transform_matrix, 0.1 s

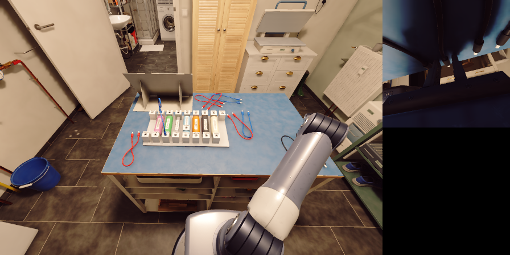R 394 -422 19, -62 1 -78, -2 -100 0, 25. Base. Camera 21 153 692, 68 1 -74, 2 -100 0
matrix: 0.784 -0.021 -0.620 0.394 -0.016 -1.000 0.014 -0.422 -0.621 -0.001 -0.784 0.019; gripper: 0.025
base: 0.000 0.000 0.000

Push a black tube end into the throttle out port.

matrix: 0.785 -0.020 -0.620 0.394 -0.016 -1.000 0.013 -0.421 -0.620 0.000 -0.785 0.017
